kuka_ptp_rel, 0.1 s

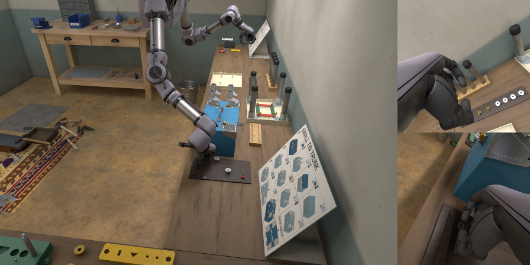R joints 1 39 53 82 -76 -118, 274 -505 804, 1 0 -100, 19 98 0, 7, tips 16 31 108, 22 61 109, 5 43 75, -11 40 66, -27 38 59. L joints 1 26 127 16 -86 20, 462 358 1123, 5 1 -100, -99 -9 -5, 11, tips 16 -28 108, 22 -65 110, 5 -43 74, -11 -40 66, -27 -38 59. Torso joints 637. Base. Camera 386 -1499 1623, -11 83 -55, 99 13 0

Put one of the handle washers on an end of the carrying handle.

R: GRIP(2.3)
R: SET_index({index_x -0.2, index_y -1.5, index_z 0.0})
L: GRIP(11.4)
